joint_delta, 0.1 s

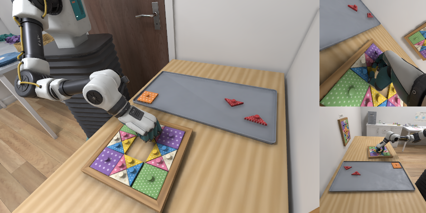R joints 11 45 93 39 -62 9, 498 -485 21, 0 0 -100, 99 -11 0, 2, tips 18 33 106, 18 58 108, 6 43 69, -10 41 62, -21 39 56. Torso joints 291. Base. Camera 639 -799 440, -20 73 -65, 98 17 -11

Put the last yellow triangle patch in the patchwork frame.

R500500500500500500499t501500500i500499500m500500501r500500500l500500500 B500500500
